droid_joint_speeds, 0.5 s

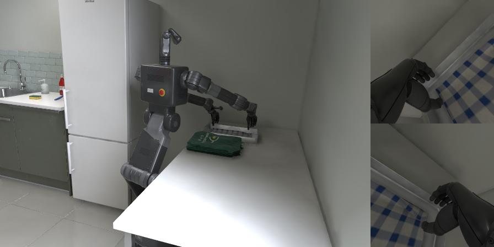R joints 58 40 -67 51 79 -36 -13, 640 -355 874, 7 2 -100, 96 28 7, 53, tips 15 13 125, 21 80 125, 4 80 125, -12 81 122, -27 82 110. L joints 63 -4 -92 64 20 -73 88, 545 -93 873, 12 2 -99, -99 -10 -12, 52, tips 15 -13 125, 21 -81 125, 4 -80 125, -12 -81 121, -28 -83 109. Torso joints 392. Base. Camera -1357 -1165 1450, 78 57 -26, 60 -80 4

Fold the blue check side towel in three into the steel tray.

[0.07, 0.32, -0.03, 0.51, -0.13, -0.15, 0.34, 0.46, 0.000, 0.000, 0.000, 0.000, 0.000, 0.000, 0.000, 0.000, 0.000, 0.000, 0.000, 0.000, 0.000, 0.000, 0.000, 0.12, 0.06, 0.08, 0.35, 0.08, -0.31, 0.00, 0.46, 0.000, 0.000, 0.000, 0.000, 0.000, 0.000, 0.000, 0.000, 0.000, 0.000, 0.000, 0.000, 0.000, 0.000, 0.000, 0.001, 0.000, 0.000, 0.000]
